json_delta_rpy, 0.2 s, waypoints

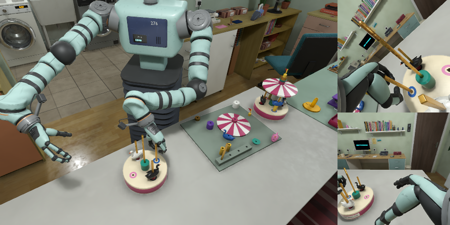R 646 -121 200, -35 62 -70, 88 47 -2, 81, tips 13 -10 103, 18 89 104, 3 90 105. L 531 147 102, 3 9 -100, -46 -88 -9, 8, tips 14 -24 91, 15 -54 92, 5 -36 61. Base. Camera 1002 263 711, -75 -12 -65, -18 98 2

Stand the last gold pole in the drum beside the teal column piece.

{"right": {"position": {"x": 0.0, "y": 0.2, "z": 0.1}, "rotation": {"roll": -0.1, "pitch": 0.0, "yaw": 0.0}, "thumb": {"thumb_x": -0.2, "thumb_y": 0.1, "thumb_z": 0.0}, "index": {"index_x": 0.0, "index_y": -0.1, "index_z": 0.0}, "middle": {"middle_x": 0.0, "middle_y": -0.1, "middle_z": 0.0}}, "left": {"position": {"x": 0.0, "y": -0.1, "z": 0.0}, "grip": 0.11, "thumb": {"thumb_x": 0.1, "thumb_y": 0.0, "thumb_z": 0.0}, "index": {"index_x": -0.1, "index_y": -0.2, "index_z": -0.4}, "middle": {"middle_x": 0.0, "middle_y": -0.2, "middle_z": -0.2}}}
